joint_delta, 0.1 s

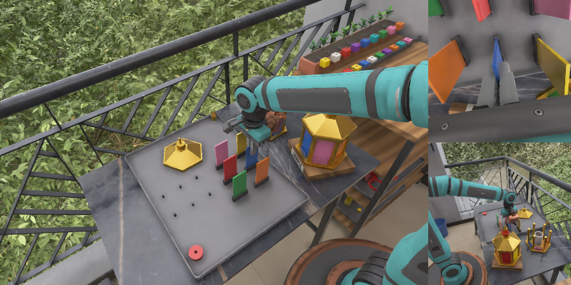R joints -19 -6 121 0 65 99, 532 163 822, 0 0 -100, 99 17 0, 3. Camera 5 480 1479, 67 -24 -71, -40 -91 -8

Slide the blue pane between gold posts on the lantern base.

R500496493500511500497
